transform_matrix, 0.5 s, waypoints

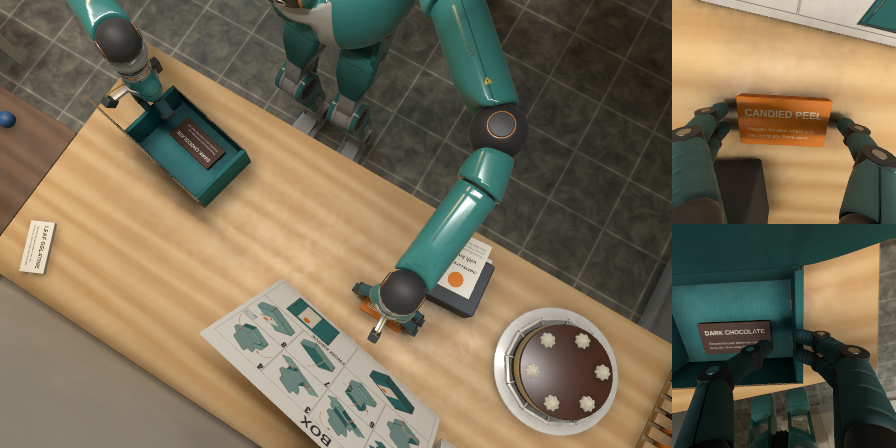R 466 -111 87, 8 -2 -100, -14 -99 1, 23, tips 0 -22 145, 12 19 146, -12 18 144. L 534 508 15, 6 1 -100, 3 -100 0, 120, tips 0 69 145, 12 -68 147, -12 -69 146. Base. Camera 636 466 1105, -17 -13 -98, -57 82 -1
right matrix: 0.986 -0.143 0.083 0.466 -0.142 -0.990 -0.024 -0.111 0.086 0.012 -0.996 0.087; gripper: 0.023; thumb: 0.000 -0.022 0.145; index: 0.012 0.019 0.146; middle: -0.012 0.018 0.144
left matrix: 0.998 0.026 0.061 0.534 0.025 -1.000 0.005 0.508 0.061 -0.004 -0.998 0.015; gripper: 0.120; thumb: 0.000 0.069 0.145; index: 0.012 -0.068 0.147; middle: -0.012 -0.069 0.146
base: 0.000 0.000 0.000

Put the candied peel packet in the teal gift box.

right matrix: 0.986 -0.144 0.085 0.466 -0.144 -0.990 -0.010 -0.108 0.085 -0.003 -0.996 0.083; gripper: 0.030; thumb: 0.000 -0.022 0.146; index: 0.012 0.024 0.148; middle: -0.012 0.026 0.150
left matrix: 0.998 0.025 0.059 0.534 0.025 -1.000 -0.002 0.509 0.059 0.003 -0.998 0.015; gripper: 0.087; thumb: 0.000 0.056 0.146; index: 0.012 -0.047 0.147; middle: -0.012 -0.049 0.147
